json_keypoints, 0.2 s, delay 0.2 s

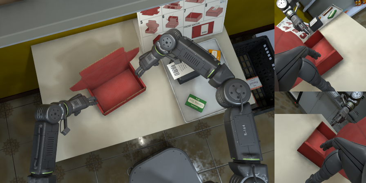R 619 -149 110, 0 1 -100, -5 100 1, 81, tips 13 -10 103, 20 89 104, 5 90 106, -9 34 55, -18 32 51. L 591 165 110, 0 0 -100, -12 99 0, 81, tips 13 10 103, 20 -87 105, 5 -90 106, -9 -34 55, -18 -33 50. Base. Camera 376 30 1052, 18 -10 -98, -46 -89 0
{"right": {"points": [618.6, -150.1, 229.6, 621.3, -199.7, 109.4, 616.0, -99.2, 109.9], "thumb": [12.9, -10.4, 103.0], "index": [19.9, 88.8, 104.3], "middle": [5.2, 90.0, 105.6], "ring": [-8.6, 33.6, 55.5], "little": [-17.9, 32.3, 50.7]}, "left": {"points": [591.3, 164.8, 230.0, 585.3, 215.1, 110.1, 597.3, 115.2, 109.8], "thumb": [12.7, 10.3, 103.3], "index": [19.8, -87.3, 104.9], "middle": [5.3, -89.6, 105.6], "ring": [-8.5, -34.0, 55.2], "little": [-18.3, -32.9, 50.0]}, "base": [0.0, 0.0, 0.000]}

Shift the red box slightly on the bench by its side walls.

{"right": {"points": [619.5, -149.9, 206.8, 622.2, -199.2, 86.5, 616.9, -99.3, 87.1], "index": [19.9, 88.9, 104.3], "ring": [-7.9, 33.9, 55.4], "little": [-17.6, 32.3, 50.5]}, "left": {"points": [591.5, 165.1, 207.3, 585.4, 215.4, 87.5, 597.4, 115.5, 87.2], "thumb": [12.8, 10.3, 103.6], "index": [20.0, -89.2, 104.9], "ring": [-8.6, -34.2, 55.1], "little": [-17.3, -33.0, 49.7]}, "base": [0.2, -0.3, 0.000]}
